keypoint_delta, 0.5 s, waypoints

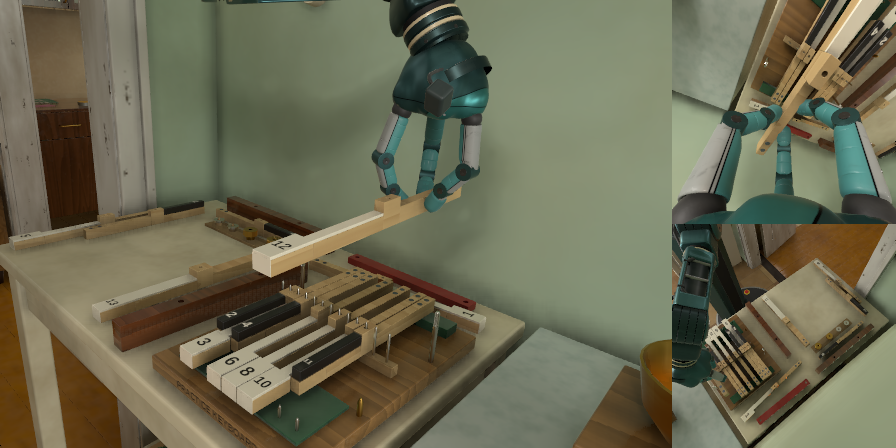R 106 150 538, -2 100 8, -74 -7 67, 24, tips 0 -11 152, 21 12 153, -21 12 153. Base. Camera 358, 2 33 94, 100 -6 0

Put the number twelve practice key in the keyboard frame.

R500583500490499509511501490t500515491i498499499m502499500 B500500500
